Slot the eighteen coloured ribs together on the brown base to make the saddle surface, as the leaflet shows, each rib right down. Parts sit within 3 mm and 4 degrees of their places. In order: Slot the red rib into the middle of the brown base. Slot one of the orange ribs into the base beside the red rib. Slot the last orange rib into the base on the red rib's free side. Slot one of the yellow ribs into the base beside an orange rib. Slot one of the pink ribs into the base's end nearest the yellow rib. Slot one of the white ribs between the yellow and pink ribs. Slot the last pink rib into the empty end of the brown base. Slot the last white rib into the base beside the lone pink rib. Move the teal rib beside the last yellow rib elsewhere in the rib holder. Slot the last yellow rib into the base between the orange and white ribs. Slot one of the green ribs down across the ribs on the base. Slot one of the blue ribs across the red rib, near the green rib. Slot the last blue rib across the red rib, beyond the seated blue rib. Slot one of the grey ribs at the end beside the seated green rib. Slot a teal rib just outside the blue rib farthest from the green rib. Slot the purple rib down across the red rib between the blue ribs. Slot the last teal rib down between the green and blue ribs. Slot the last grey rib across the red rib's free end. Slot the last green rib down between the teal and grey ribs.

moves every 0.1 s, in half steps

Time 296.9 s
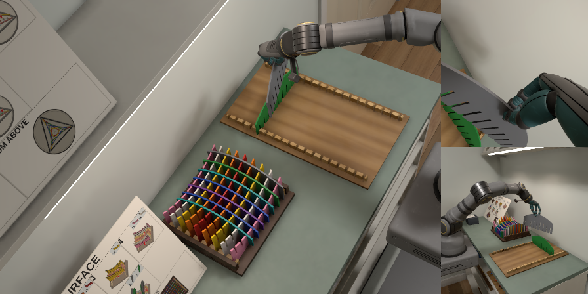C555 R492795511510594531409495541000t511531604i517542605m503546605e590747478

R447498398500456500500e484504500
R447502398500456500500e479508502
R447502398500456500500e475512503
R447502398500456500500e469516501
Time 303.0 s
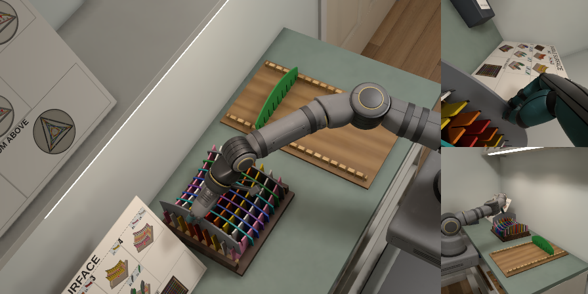C555 R441819416470595512435489425000t512532604i518543606m503546605e544778459

R502510502
R502510502
R502510500
R502512500e498512502
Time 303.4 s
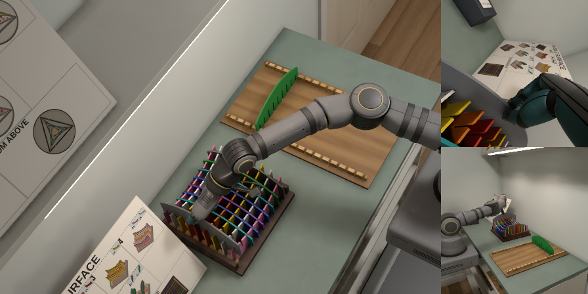C555 R441821416470595513435489425000t512532604i518543606m503546605e544778459

R502512502
R502512502
R502510502
R502510500
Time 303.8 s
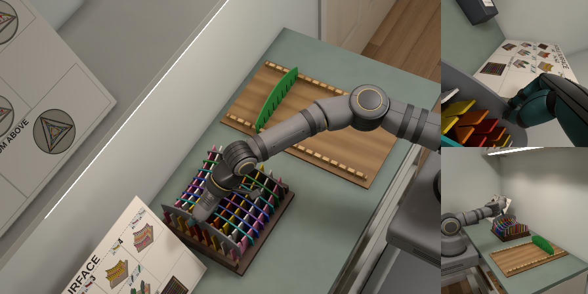C555 R442824416470595512435489425000t512532604i518543606m503546605e544780459

R502510502
R502512502
R500512502
R500512502
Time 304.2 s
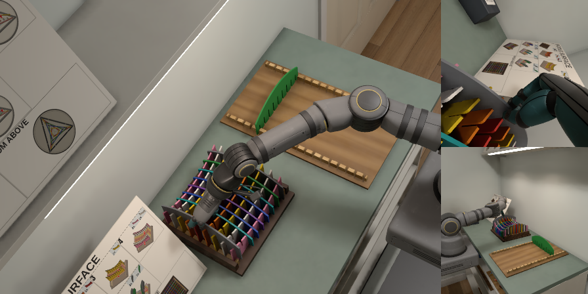C555 R441826416470595512435489425000t512532604i518543606m503546605e544781460

R502508500
R502504500
hold
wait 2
R503498505t502506498i500498499m500499499
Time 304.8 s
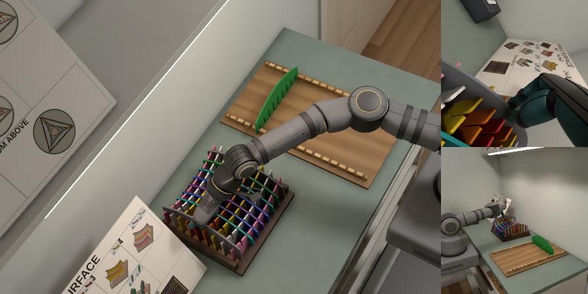C555 R441827416470595512435489425000t512532604i518543606m503546605e544782459

R505498505t500499500i500501500m500499500
Rm500501500
Rt500499500i500502501m500502500
Rt500498500i500503501m500503500
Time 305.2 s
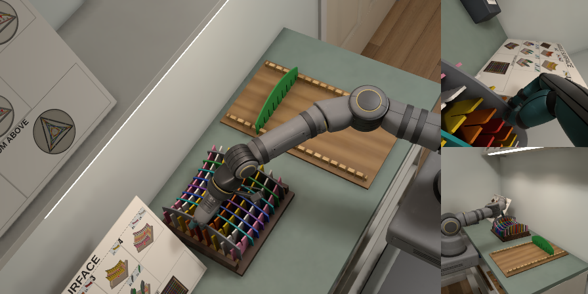C555 R442827416470595512435489425003t512530605i518544606m503547605e544781460

Rt500497500i500504501m500503500
Rt500496500i500509499m500505500
Rt501498500i500512499
Ri500508499
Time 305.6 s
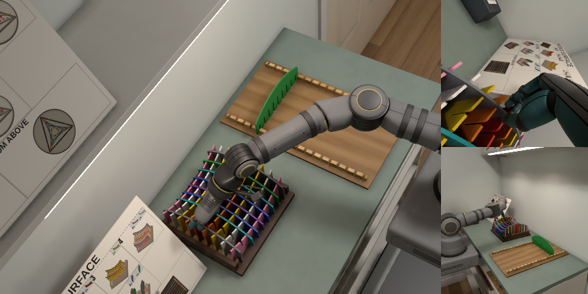C555 R442827417470595513435489425012t512527605i518552606m503552605e544781460

Ri500501499
hold
Ri500497500m501502501
hold
Ri500499500
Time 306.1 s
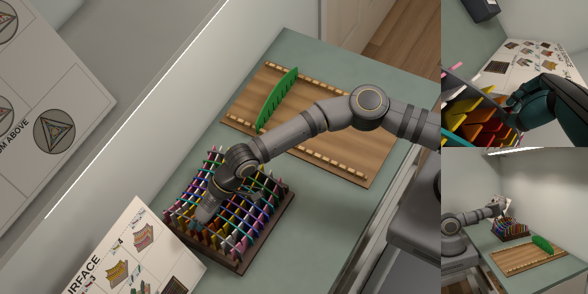C555 R442827417470595512435489425013t513527605i518552606m504553605e544781460

R500500500
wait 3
R500484500m499502501
R501466504
R509452516500506500500
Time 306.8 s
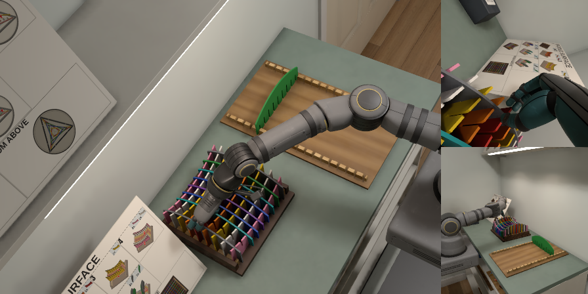C555 R442825416470595512435489425014t513527605i518552605m503554606e544780460

R517450534500512500500m500498499
R528466557500522500500e534466542
R536482578500530498500
R544494596500536498500
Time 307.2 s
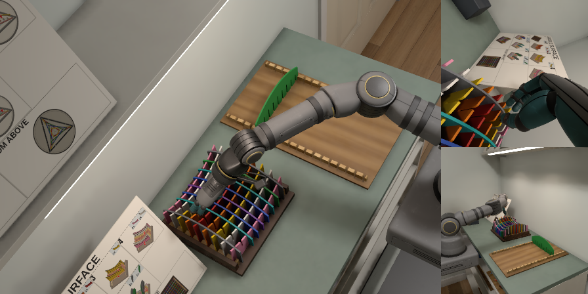C555 R446818425471595516427489433013t513527605i518552605m503552605e550774466

R550498605500540498500
R553500612500542498500e564450545
R553500612501544496500e562456536
R553498612501544496500e559460529
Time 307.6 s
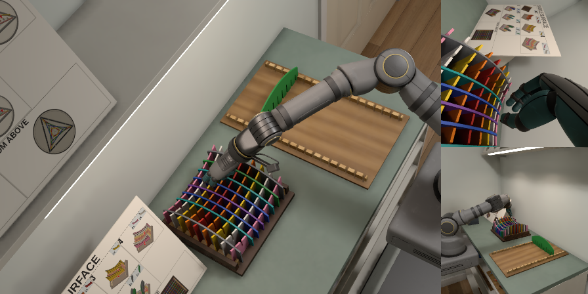C555 R454818444477595523412490453013t513527605i518552605m503552605e560766474

R551498612501544496500e556462525
R551498612500542498500e553464520
R551500612500542498500e550468515
R553500612500542498500e548472513
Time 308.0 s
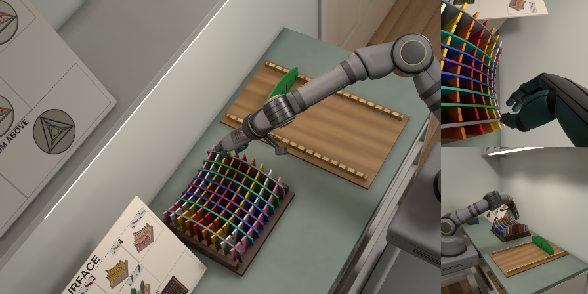C555 R463818464485595528403491478013t513527605i518552605m503552605e570759478

R553498612500544498500e543476510
R551498612500544498500
R551500612500544498500
R551500612499542496500
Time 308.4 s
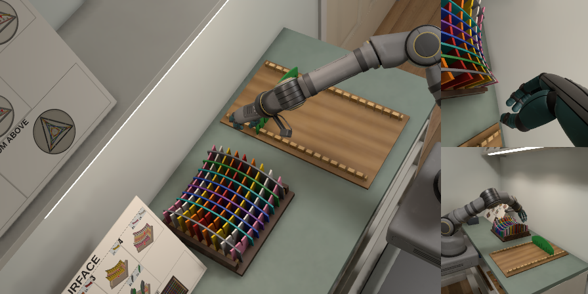C555 R473818484494595530400492504013t513527605i518552605m503552605e577755480

R551498612499542496500e527492506
R551498614498544498500e525498510
R551498614500544498500e521500509
R550502609500542498500e515502507
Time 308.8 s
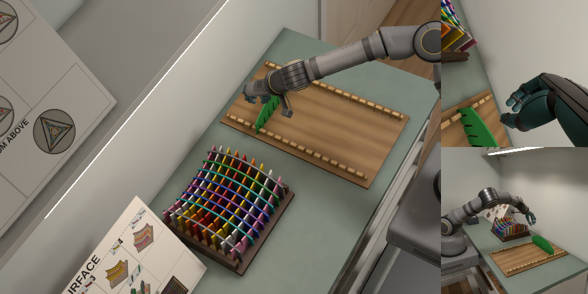C555 R482818503503595530405494530013t513527605i518552605m503552605e582754481

R547506603500540498500e511506507
R541524591500534498500
R534544577500528500500
R522556550500520500500
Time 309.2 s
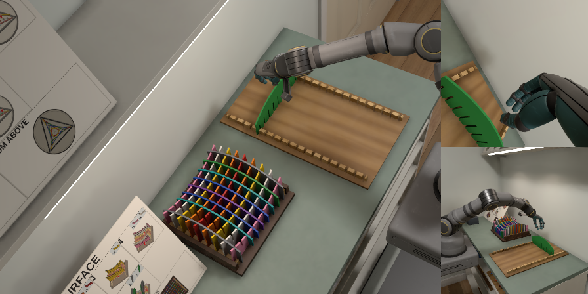C555 R489822520511595528413495550013t513527605i518552605m503552605e583756483

R513552525
R504534509
hold
R500504500
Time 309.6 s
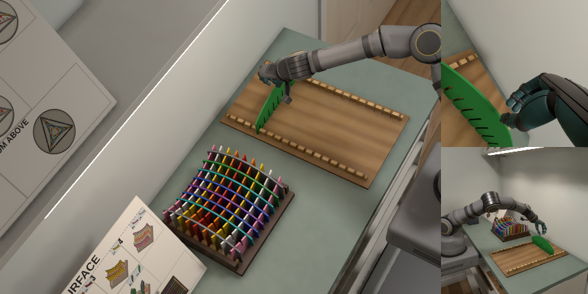C555 R491829523512595528416495554013t513527605i518552605m503552605e582759484

hold
hold
R500510500
R500520500
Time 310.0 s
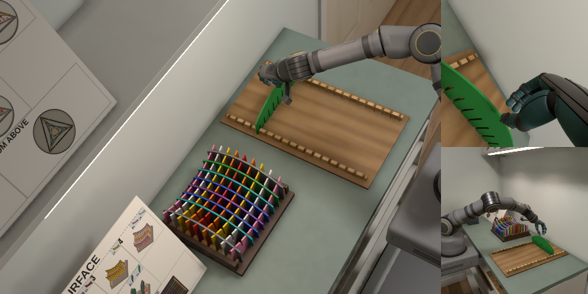C555 R491829523512595528416495554013t513527605i518552605m503552605e582759484

R500532500
R500536500
R500532500e496520509
R500522500
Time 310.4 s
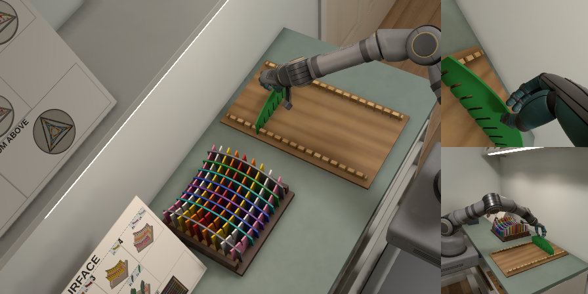C555 R491835523512595528416495553013t513527605i518552605m503552605e581761485

R500512500
hold
hold
Rt500503500i500497500m500498500
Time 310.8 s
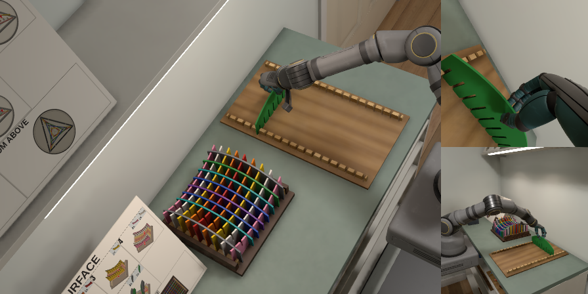C555 R491837523512595528416495554013t513527605i518552605m503552605e580763485

Rt500505500i500495500m500495500
Rt500505500i500495500
Rt500505500i500495500m500495500
Rt500505500i500495500m500495500
